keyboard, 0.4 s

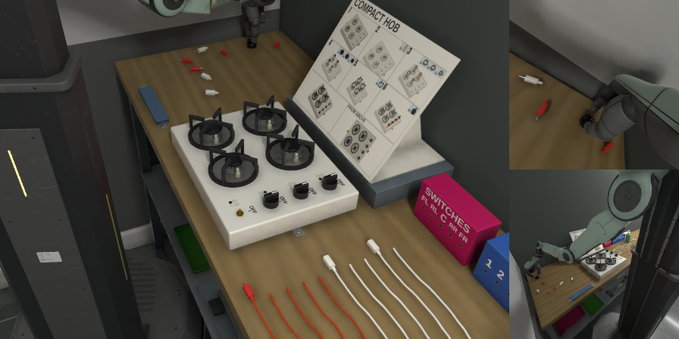R -5 703 1493, 0 100 0, -31 0 95, 11, tips 20 34 148, 21 76 150, 8 52 90, -13 48 79. Base. Camera 1559, 0 64 77, 100 -1 0

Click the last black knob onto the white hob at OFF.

> a1 f6 x10 thumb 0 5 0 index 1 -8 0
